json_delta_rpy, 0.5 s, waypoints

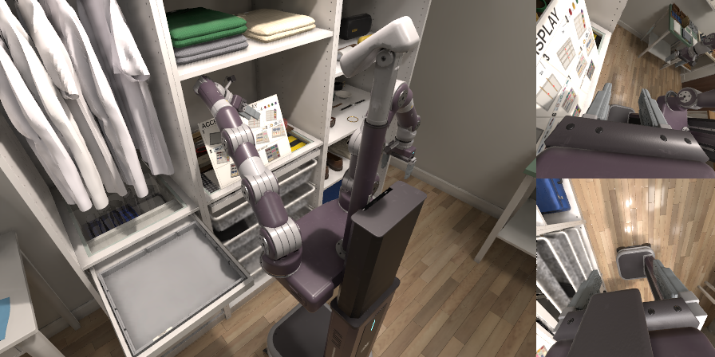R 72 -465 155, 0 1 -100, -100 -4 0, 94. L 509 -70 384, -23 -71 -66, -93 -2 36, 49. Base. Camera -392 581 959, 61 -48 -63, -64 -76 -4

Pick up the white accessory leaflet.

{"right": {"position": {"x": 2.6, "y": -0.1, "z": -0.2}, "rotation": {"roll": 0.0, "pitch": 0.2, "yaw": 0.0}}, "left": {"position": {"x": 3.1, "y": 0.0, "z": -1.5}, "rotation": {"roll": 0.0, "pitch": 0.2, "yaw": 0.0}}, "base": {"forward": 129.9, "left": -17.6, "turn_left": -0.5}}
